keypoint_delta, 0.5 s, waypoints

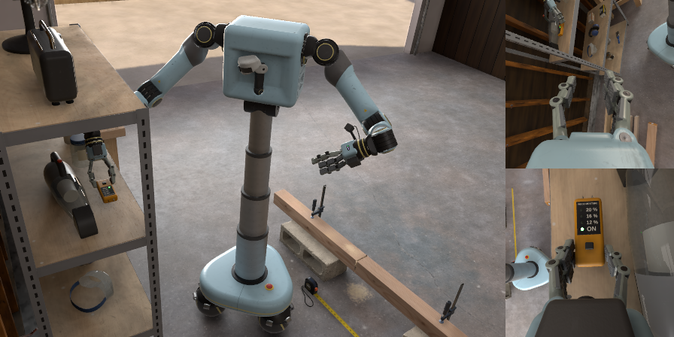R -490 1012 1452, 30 77 -56, -89 0 -46, 50. L 268 820 1349, -82 55 17, 56 71 42, 48. Camera 2093, 3 53 85, 100 -6 0

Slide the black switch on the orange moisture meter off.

R520499495493499497511498503 L480506496495490501507507508
